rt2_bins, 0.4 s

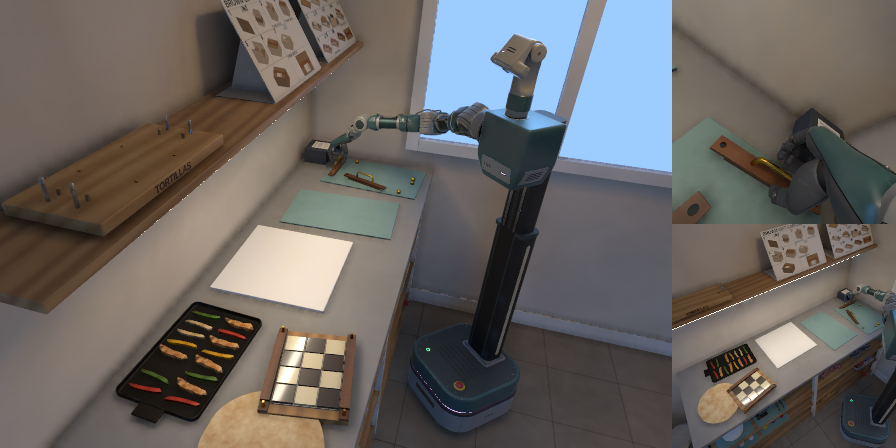R 271 -801 53, 1 0 -100, 69 -72 0, 35, tips 15 22 125, 24 72 125, 6 72 125, -10 40 66, -21 39 60. Base. Camera 1225 1051 1009, -39 -75 -53, -90 44 3

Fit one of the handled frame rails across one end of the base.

0 128 129 111 128 128 128 163 128 128 128 128 128 128 128 128 128 128 128 128 128 128 128 128 128 128
